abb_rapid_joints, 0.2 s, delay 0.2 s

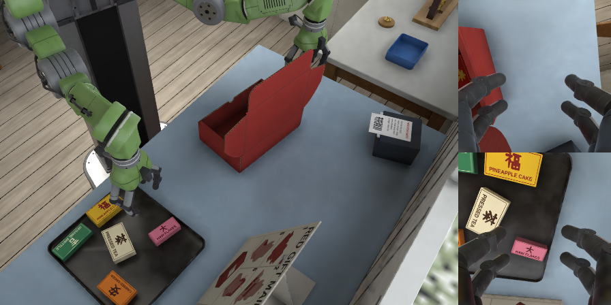R joints -3 -4 65 51 121 147 6, 529 -173 120, 0 1 -100, -46 89 1, 63, tips 18 -40 147, 18 39 147, -18 40 147, -18 -39 146. L joints 36 -14 71 58 114 154 -11, 415 439 127, 0 0 -100, 0 100 0, 68, tips 19 42 147, 18 -41 147, -18 -42 147, -18 42 147. Torso joints 700. Base. Camera 1072 -293 976, -49 34 -80, 56 83 1
T_ROB_R: MoveAbsJ [-2.7,-4.3,65.4,51.3,121.0,147.3,6.1], vmax, fine, tool0;
T_ROB_R: g_MoveTo 62.7;
T_ROB_R: Set_thumb [18.5,-39.7,146.7];
T_ROB_R: Set_index [18.4,39.0,146.6];
T_ROB_R: Set_middle [-18.4,39.7,146.5];
T_ROB_R: Set_ring [-18.4,-39.5,146.3];
T_ROB_L: MoveAbsJ [35.9,-14.2,71.2,58.4,114.4,154.4,-11.4], vmax, fine, tool0;
T_ROB_L: g_MoveTo 67.8;
T_ROB_L: Set_thumb [18.6,42.5,146.5];
T_ROB_L: Set_index [18.4,-41.4,146.5];
T_ROB_L: Set_middle [-18.4,-41.7,146.6];
T_ROB_L: Set_ring [-18.4,42.2,146.6];
Set_torso [699.8];
Set_base [0.0,0.0,0.0];

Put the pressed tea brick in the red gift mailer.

T_ROB_R: MoveAbsJ [7.1,6.5,54.1,51.7,121.1,146.9,27.0], vmax, fine, tool0;
T_ROB_R: g_MoveTo 63.0;
T_ROB_R: Set_thumb [18.5,-39.1,146.3];
T_ROB_R: Set_index [18.4,39.8,146.7];
T_ROB_R: Set_middle [-18.4,40.1,146.5];
T_ROB_R: Set_ring [-18.4,-39.9,146.3];
T_ROB_L: MoveAbsJ [36.0,-14.3,71.3,58.4,114.4,154.4,-11.4], vmax, fine, tool0;
T_ROB_L: g_MoveTo 68.0;
T_ROB_L: Set_thumb [18.6,42.6,146.5];
T_ROB_L: Set_index [18.4,-41.7,146.5];
T_ROB_L: Set_middle [-18.4,-42.1,146.6];
T_ROB_L: Set_ring [-18.4,42.7,146.5];
Set_base [0.0,-0.2,0.0];
